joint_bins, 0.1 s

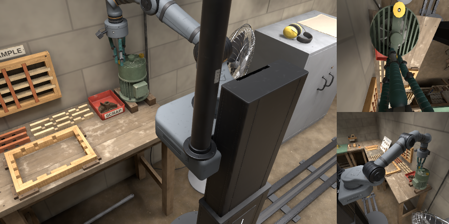R joints 35 -50 59 48 -25 86 33, 671 33 256, 0 -1 -100, -68 -73 0, 24. Torso joints 896. Base. Camera -424 538 915, 62 -45 -64, -58 -81 1

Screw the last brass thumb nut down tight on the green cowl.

130 125 130 123 127 131 172 34 128 128 128 128
